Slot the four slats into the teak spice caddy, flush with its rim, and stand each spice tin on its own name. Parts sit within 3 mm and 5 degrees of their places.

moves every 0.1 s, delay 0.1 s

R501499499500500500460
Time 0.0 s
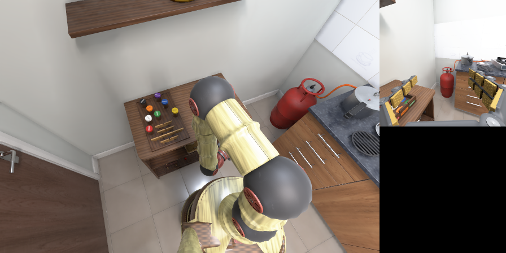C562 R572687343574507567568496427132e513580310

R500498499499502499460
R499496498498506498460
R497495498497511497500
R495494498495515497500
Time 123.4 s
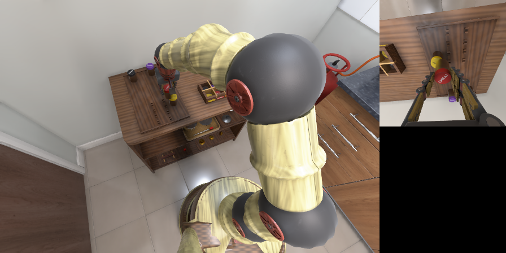C562 R481655390492594534402499479044e527538285

R555494514500520499500
R555494514500520499500
R555493514501520499500
R555493514501520499500
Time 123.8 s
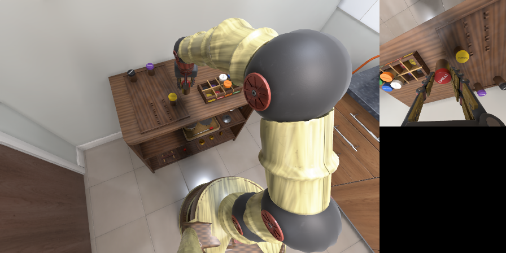C562 R504654396502594535400499508044e533537285

R555493514500520499500
R555494515500520499500
R553494514500520499500
R546495512501517499500
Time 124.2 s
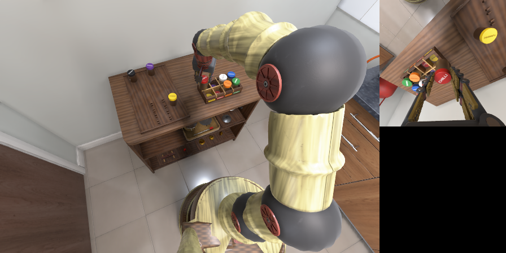C562 R523652401510594533405499532044e537538287

R539496509501512499500
R531501507500507499500
R525506506
R519513505
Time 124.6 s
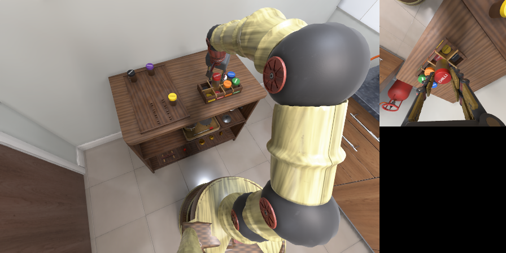C562 R537653404515594531410500543044e540539291

R514517503
R508519501
R504517500
R502509499
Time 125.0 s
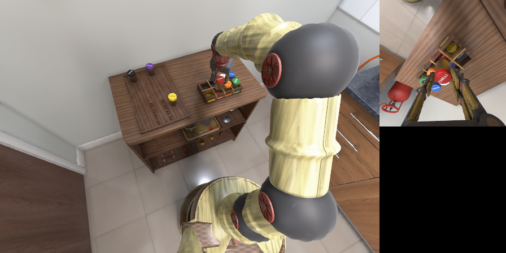C562 R541662405515594531410501543044e541542294

hold
hold
hold
R501499499
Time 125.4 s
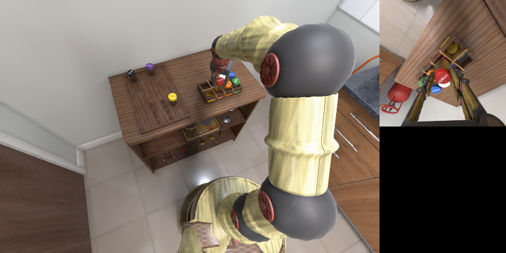C562 R541662405515594531410500543044e541542295

hold
hold
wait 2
R501500499501500501500
R501502499
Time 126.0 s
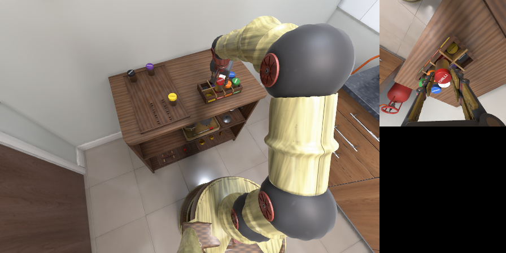C562 R541663405515594532410499543044e541542295

R501504498
R501504499
R501504499
R501504499
